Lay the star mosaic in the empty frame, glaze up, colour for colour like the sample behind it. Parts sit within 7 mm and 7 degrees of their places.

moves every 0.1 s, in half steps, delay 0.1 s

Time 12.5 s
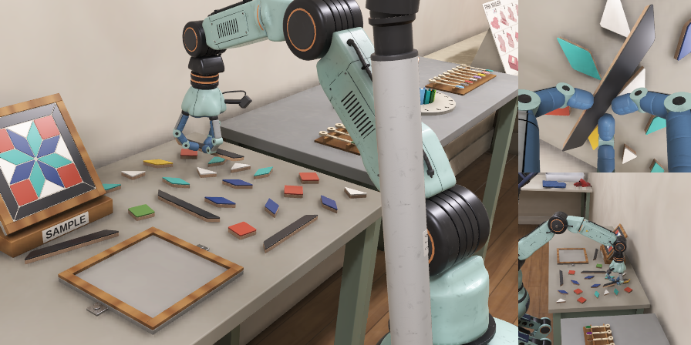C524 R475644581499600501470501405019t500479632i512510630m487510631e531553516

R469500383499458498500
R468500386498458501500
R470498385498456501500
R469500383497456499500
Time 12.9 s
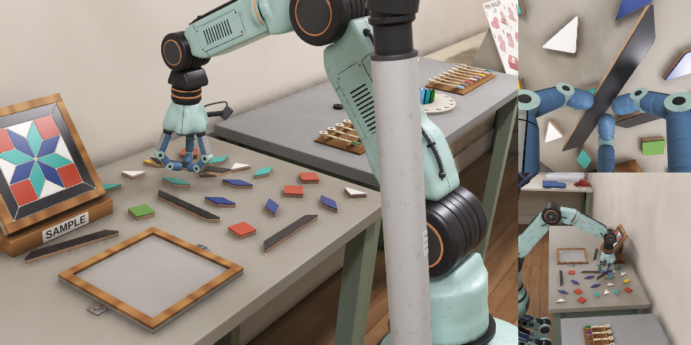C524 R469644555500600501502501400019t500479632i512510630m487510631e533546504

R469500381497458499500
R468500384500458500500
R469500383500456500500
R470500385498458501500
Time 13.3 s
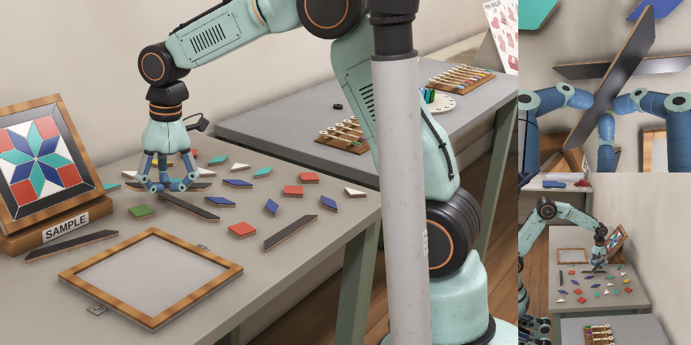C524 R462644526500600501539501408019t500479632i512510630m487510631e534543495

R468500384498458501500
R468500386498458501500
R470500385498458501500
R472502391498460501500
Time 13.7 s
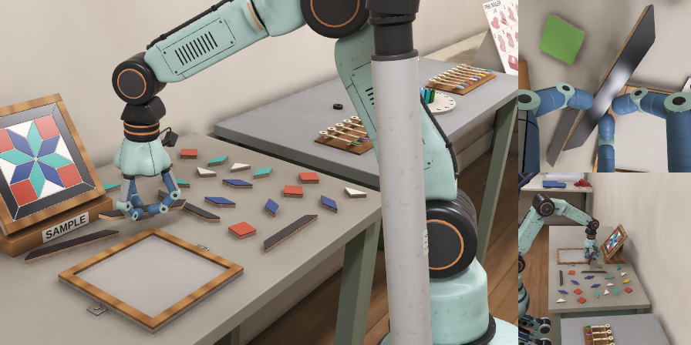C524 R456644504500600501563501422019t500479632i512510630m487510631e533542489

R475506403497464499500
R481516430497474499500
R487524458500484500500
R495516481
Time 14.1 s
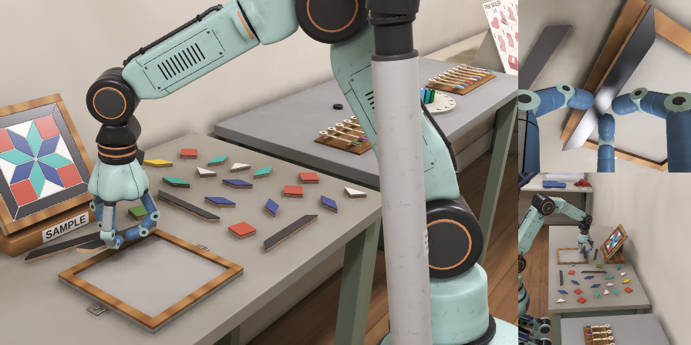C524 R451646485500600500580500439019t500479632i512510630m487510631e528544485

R499506496498498501500
hold
hold
R502502499505502496500
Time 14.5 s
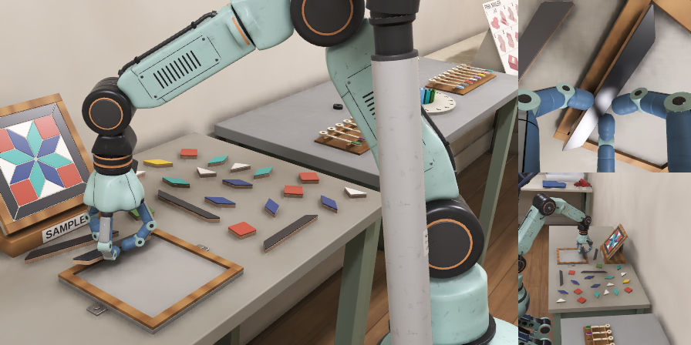C524 R451648484500600500581500441019t500479632i512510630m487510631e528544485

R504506499512502491500
R503512497
R502514499504500499500
R501510502
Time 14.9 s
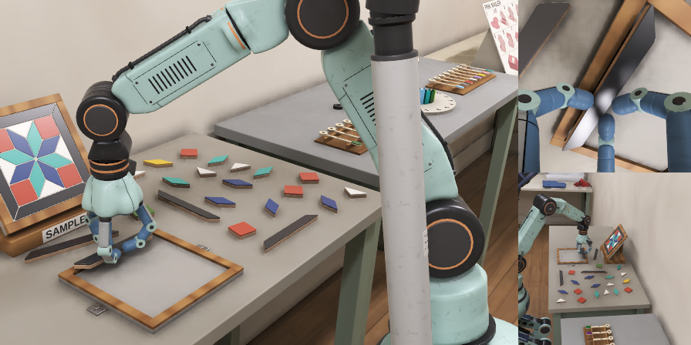C524 R451650484504600505580500440019t500479632i512510630m487510631e526545484

hold
R500502500
hold
hold
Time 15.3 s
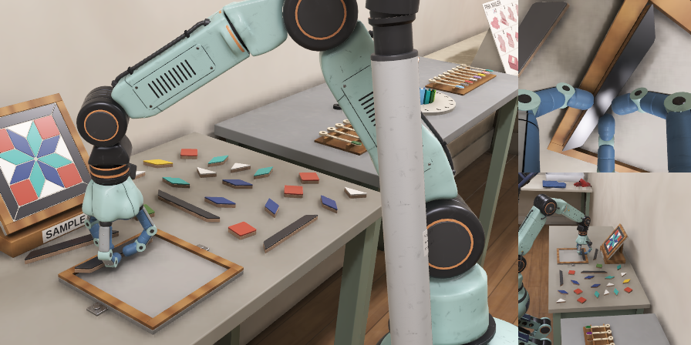C524 R451651484504600506580500441019t500479632i512510630m487510631e525545484

hold
Rt500502499i499498499m501498499
Rt500500501i499500500m501500500
Rt500498500i502501500m498501500
Rt500496500i504502500m496502500
Rt500492501i509504501m491504501
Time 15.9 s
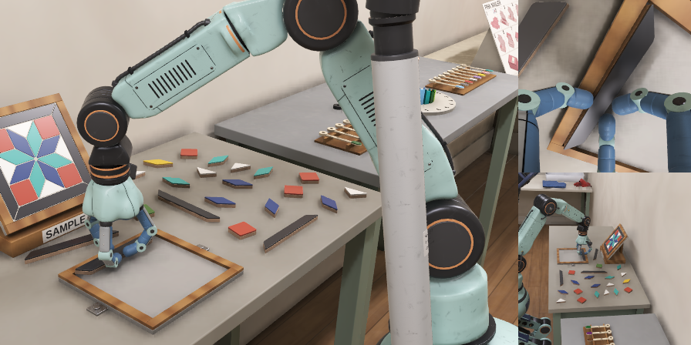C524 R451650484504600506580500441022t500477633i513511630m486511631e525545484

Rt500495500i509503501m491503501
Ri507502501m493502501
Ri504501501
Ri502500501m498500501
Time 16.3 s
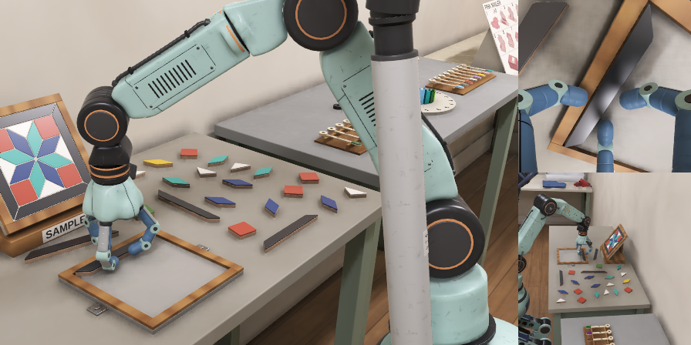C524 R451651484504600506580500441038t500472633i522514632m477513632e525545484

Rt500501500
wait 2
R500496500i501500500
R500488500498500501500
R498476505496502501500
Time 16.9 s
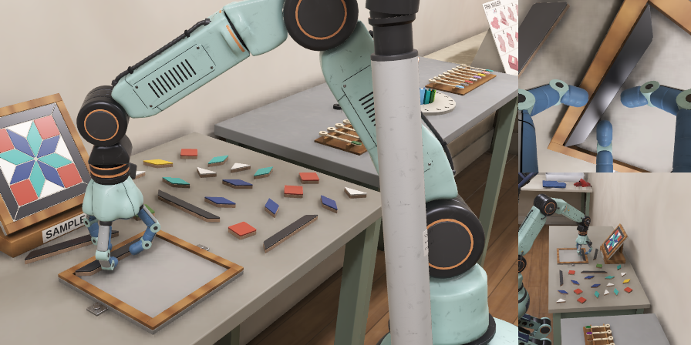C524 R451649484503600505580500441038t500473633i523513632m477513633e526545484

R493464515497504503500
R484468532497510503500
R475482552497518503500
R469498567499522503500
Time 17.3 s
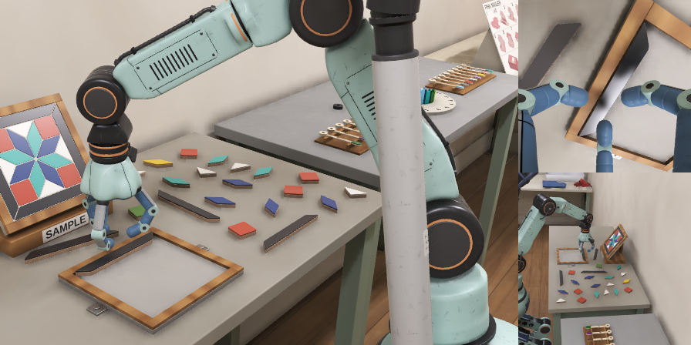C524 R448643491501600502575501434038t500473633i524513632m477513633e527545486

R466506570499524503500
R471518560497520503500
R479532542497514503500
R489538523499508503500
